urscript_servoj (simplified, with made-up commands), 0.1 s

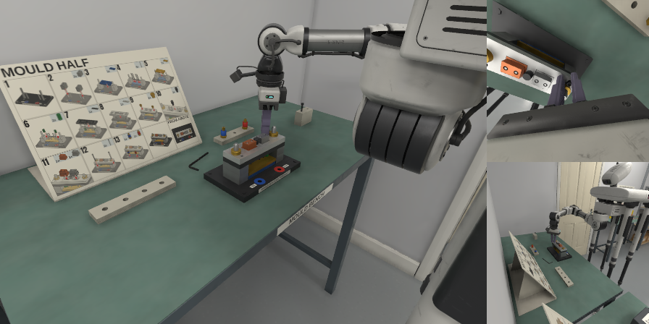R joints 86 99 -87 125 -81 87 -6, 604 -154 99, 0 0 -100, 70 -72 0, 14. Torso joints 673. Base. Camera 137 403 418, 60 -62 -51, -70 -71 4
servoj([1.4992, 1.7259, -1.5141, 2.1734, -1.4124, 1.5258, -0.0971])
rq_move(223)
set_torso([0.673])
set_base([0.000, 0.000, 0.0000])

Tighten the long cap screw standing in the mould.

servoj([1.4982, 1.7259, -1.5146, 2.1702, -1.4086, 1.5269, -0.0919])
rq_move(255)
set_base([0.000, 0.000, 0.0001])
